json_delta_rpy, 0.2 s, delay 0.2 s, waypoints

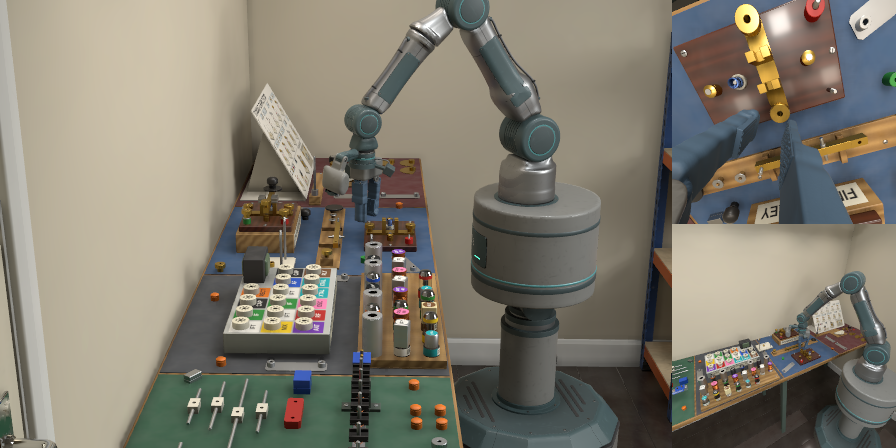R 501 127 823, 1 0 -100, 69 72 1, 31. Base. Camera 842 2542 1626, -11 -94 -32, -99 12 -1

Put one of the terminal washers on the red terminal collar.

{"arm": {"position": {"x": 39.3, "y": -95.2, "z": 10.0}, "rotation": {"roll": 1.7, "pitch": -1.5, "yaw": -33.3}}, "base": {"forward": 0.0, "left": -0.1, "turn_left": 0.0}}
